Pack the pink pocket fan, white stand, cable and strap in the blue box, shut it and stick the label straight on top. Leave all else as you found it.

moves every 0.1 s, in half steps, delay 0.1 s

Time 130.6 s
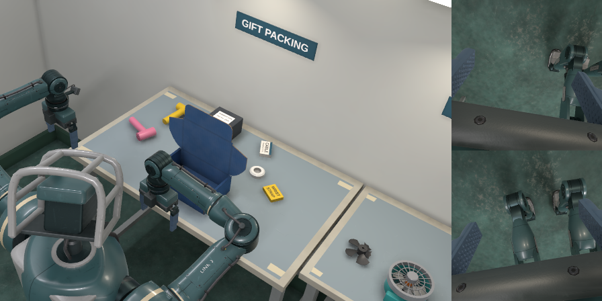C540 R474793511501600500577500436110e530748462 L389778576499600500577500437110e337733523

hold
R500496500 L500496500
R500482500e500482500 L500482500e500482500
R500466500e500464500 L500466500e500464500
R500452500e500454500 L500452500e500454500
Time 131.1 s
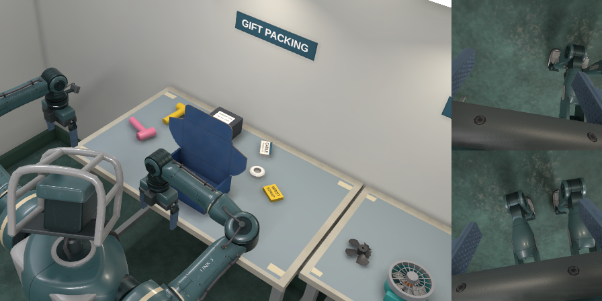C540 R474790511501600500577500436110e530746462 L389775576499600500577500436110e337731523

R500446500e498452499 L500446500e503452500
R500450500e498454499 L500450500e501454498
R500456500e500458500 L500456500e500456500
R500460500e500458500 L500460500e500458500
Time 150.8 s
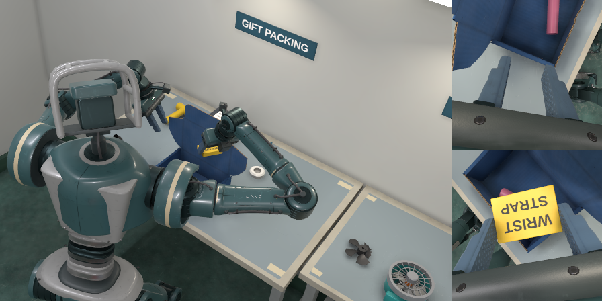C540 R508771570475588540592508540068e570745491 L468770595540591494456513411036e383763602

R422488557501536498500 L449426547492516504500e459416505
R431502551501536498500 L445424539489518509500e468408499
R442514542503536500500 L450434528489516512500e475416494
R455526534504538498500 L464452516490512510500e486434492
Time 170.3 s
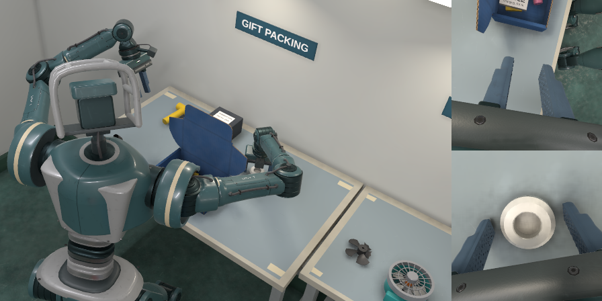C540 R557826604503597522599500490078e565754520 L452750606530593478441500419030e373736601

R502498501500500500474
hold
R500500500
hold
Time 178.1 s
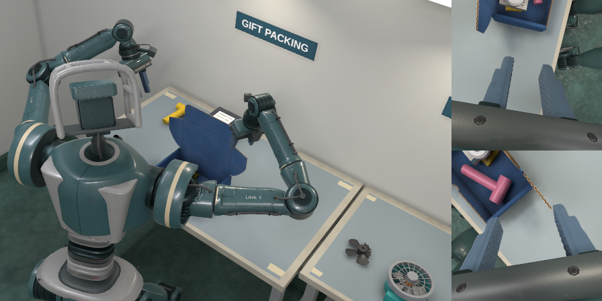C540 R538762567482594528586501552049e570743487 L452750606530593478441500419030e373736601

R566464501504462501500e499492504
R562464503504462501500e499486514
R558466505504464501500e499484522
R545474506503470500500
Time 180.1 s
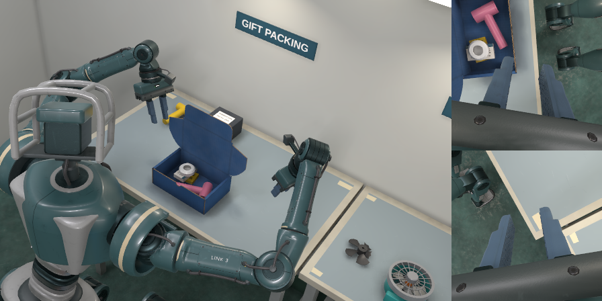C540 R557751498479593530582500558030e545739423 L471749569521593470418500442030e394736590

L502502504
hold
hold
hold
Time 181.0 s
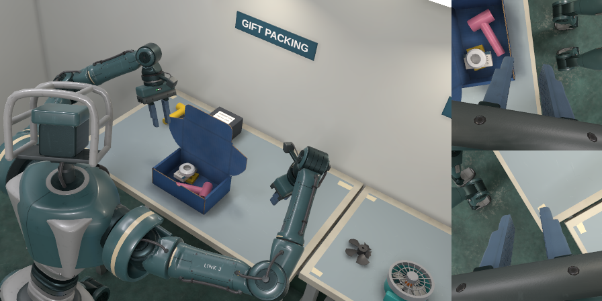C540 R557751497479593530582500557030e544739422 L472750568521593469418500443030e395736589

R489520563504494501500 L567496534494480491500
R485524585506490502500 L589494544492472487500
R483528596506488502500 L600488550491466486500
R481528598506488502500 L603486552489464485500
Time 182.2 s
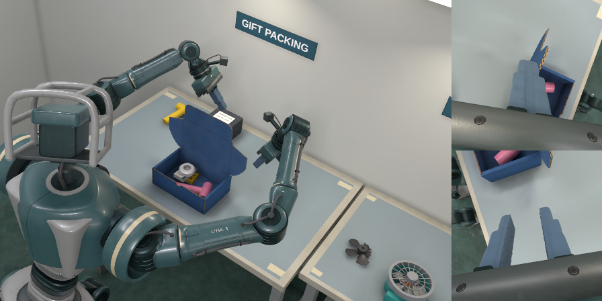C540 R548765553466590529564499577030e544737471 L521750593557579477463500407000e426733574

R480536579500490503500 L503516502500498500500
R478542565500492500500
R482538542e482508539
R488526521
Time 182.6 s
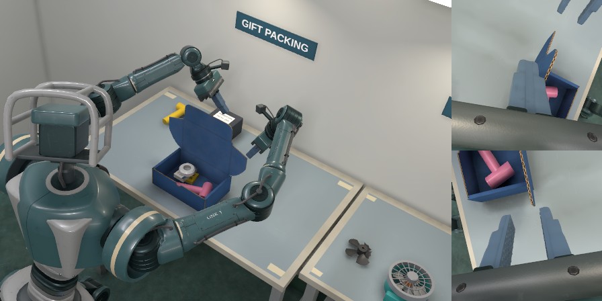C540 R544772567463589526559500581030e539739484 L521753593557579478464500407000e426734574

R496512505
R500504500
hold
hold
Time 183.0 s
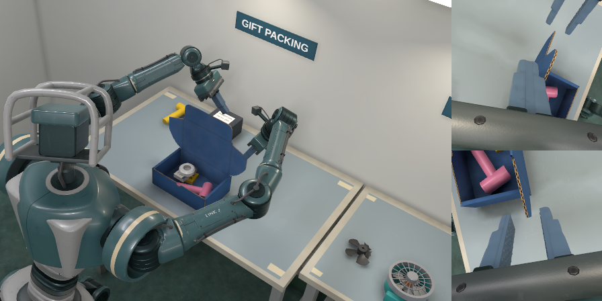C540 R542775570463589527559500581030e538740486 L521753593557579478464500407000e426734574

hold
R497508500
R495516504
R492528504
R488534506
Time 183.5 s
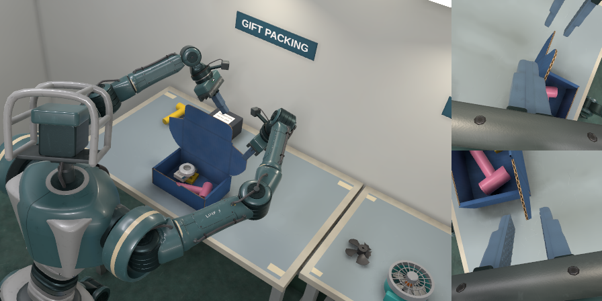C540 R541778571464589527559500581030e539742485 L521753593557579478464500407000e426734574

R488536506499502502500
R488532506
R489524505
R495514504
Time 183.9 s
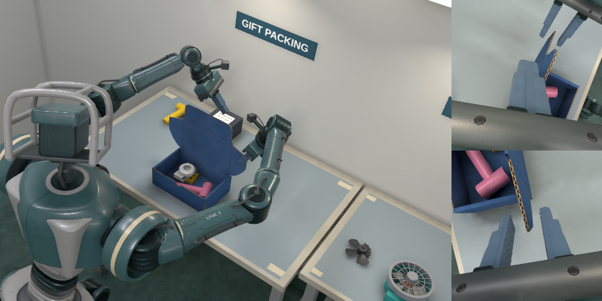C540 R539785572463589526559501581030e539745485 L521753593557579478464500407000e426734574

hold
hold
R500500500500500500470
hold
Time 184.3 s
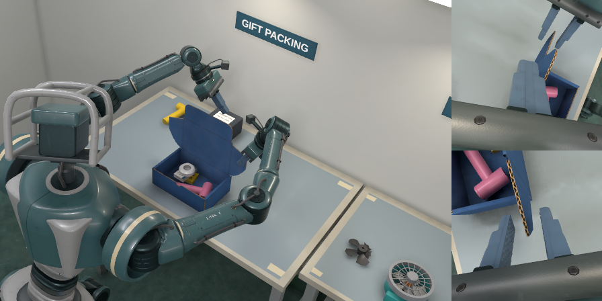C540 R538786572463589527559501580024e539746486 L521753593557579478464500407000e426734574

hold
hold
hold
hold
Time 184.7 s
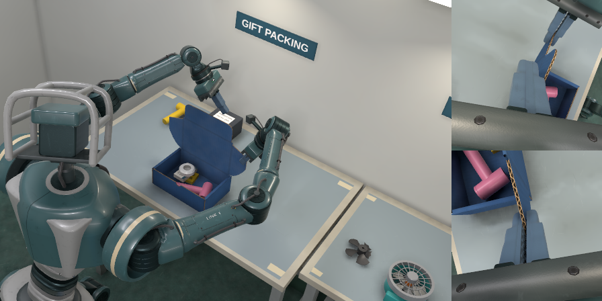C540 R538786572463589527559500580002e539746486 L521753593557579478464500407000e426734574

L498502499
L495510496
L490518493
L480526483
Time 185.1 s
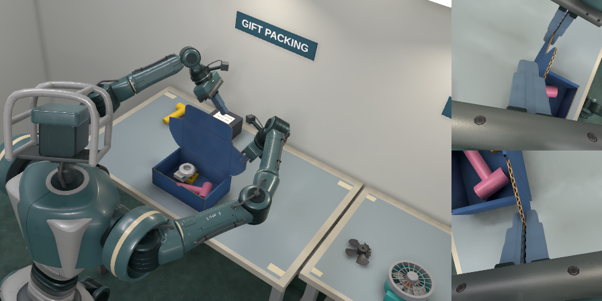C540 R538786572463589527559500580002e539746485 L520755592557579478465500407000e423736577

L472528470
L463524456e440528538
R498500499500500500500 L458522445
R500500500 L460532446
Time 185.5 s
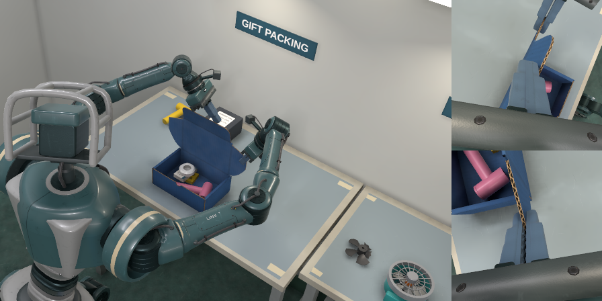C540 R538786572464589527559499581002e539746485 L514759585558578479465500406000e415741583

L465544453
L473558466
L482566477
L496566495
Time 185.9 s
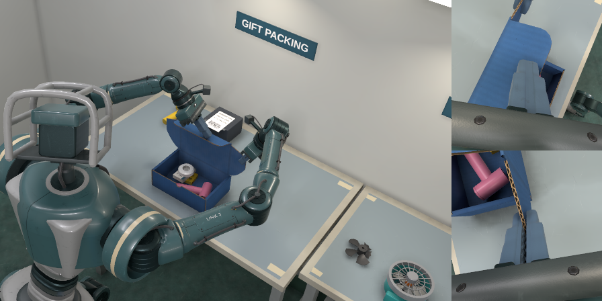C540 R538786572464589527558499581002e539746485 L508770577559578478465500406000e404750588

L507558507
L508542513
L507524510
L502506504
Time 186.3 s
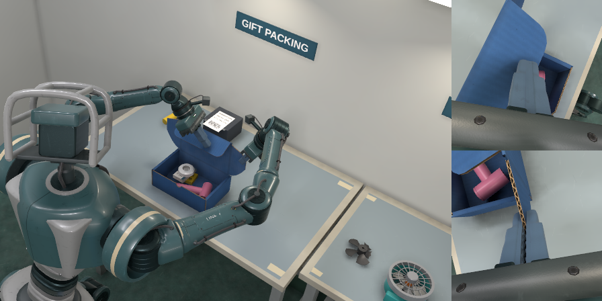C540 R538786572464589527559500581002e539746485 L509778578558578478464500407000e404754588

L496486495
L490462490e498470503
L487442491
L484432498
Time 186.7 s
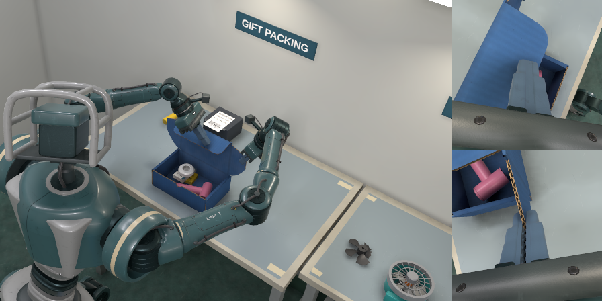C540 R538786572463589527559500581002e539746485 L507771577558578478464500407000e403750588

L480434508502502501530
L470448525502504504500
L458466544502506504500
L445488566502508504500
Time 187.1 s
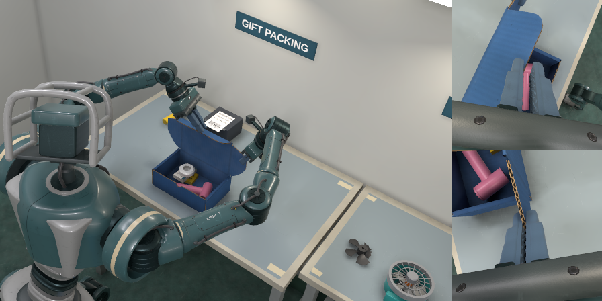C540 R538786572463589527559500580002e539746485 L501760581556580477462500407018e401745589

L435504579503512507500
L434512585506516509500e473492507
L432514587507518510500
L430518587506518512500
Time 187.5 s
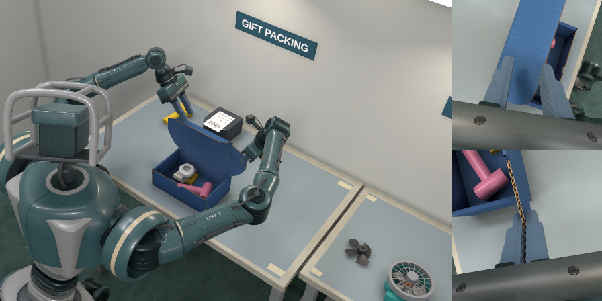C540 R538786572463589527559500581002e539746485 L489761597549583475454501411030e396744590

L429524584506518512500
L431528581507514510500
L435532574506510509500
L454538553504508505500
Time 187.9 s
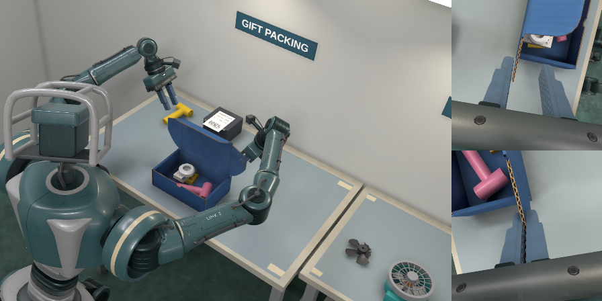C540 R538786572463589527559500581002e539746485 L472767616539588473443500418030e392744591

L474540533
L491534516502502501500
L500522503
L504512498
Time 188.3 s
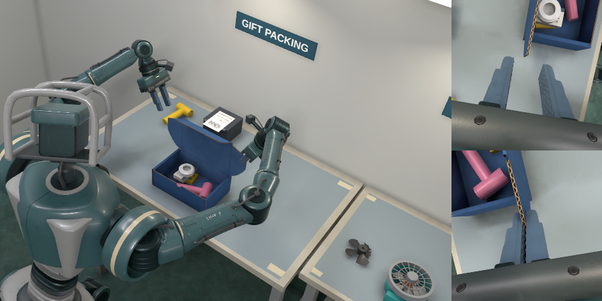C540 R538786572463589527559500581002e539746485 L469774621537589473441500419030e391746591

hold
hold
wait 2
L502506497
Re500498500 L502516494500498500500e492502501
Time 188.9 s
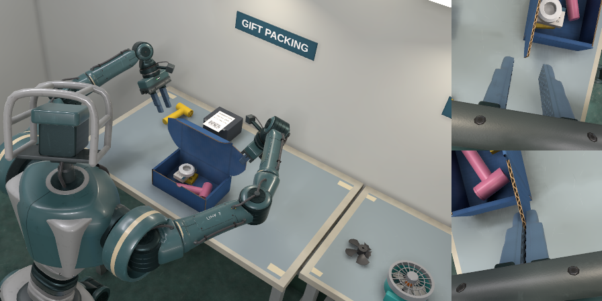C540 R538786572463589527559500581002e539746485 L469775620537589473441500419030e391747591

L504528491499496502500
L507532487500494500500
L509534487500496500500
L507532490
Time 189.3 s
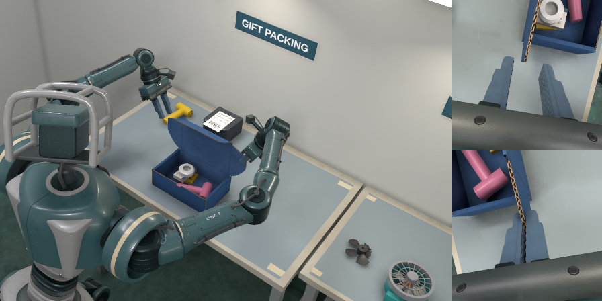C540 R538786572463589527559500581002e539745485 L470781618538589474444500417030e389750592

L506524492
L505514496
hold
hold
